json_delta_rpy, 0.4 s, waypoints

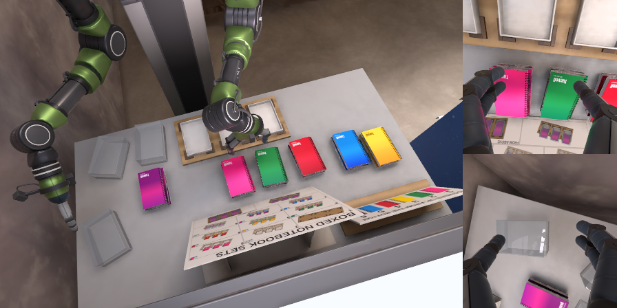R 468 -421 160, 30 -29 -91, -91 -37 -19, 102, tips 0 -60 146, 12 59 147, -12 59 146. L 394 138 101, -3 0 -100, 0 100 0, 98, tips 0 58 146, 12 -57 147, -12 -57 147. Base. Camera 755 26 881, -40 6 -91, 27 96 -6

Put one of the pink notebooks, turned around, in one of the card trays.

{"right": {"position": {"x": -0.1, "y": -0.3, "z": -0.2}, "thumb": {"thumb_x": 0.0, "thumb_y": -0.2, "thumb_z": 0.0}, "index": {"index_x": 0.0, "index_y": 0.3, "index_z": 0.0}, "middle": {"middle_x": 0.0, "middle_y": 0.4, "middle_z": 0.1}}, "left": {"position": {"x": 60.1, "y": -57.2, "z": -7.4}, "rotation": {"roll": 0.3, "pitch": -1.7, "yaw": 0.8}, "thumb": {"thumb_x": 0.0, "thumb_y": -0.1, "thumb_z": 0.1}, "index": {"index_x": 0.0, "index_y": 0.1, "index_z": -0.6}, "middle": {"middle_x": 0.0, "middle_y": 1.0, "middle_z": -0.2}}, "base": {"forward": 0.1, "left": -0.1, "turn_left": 0.0}}
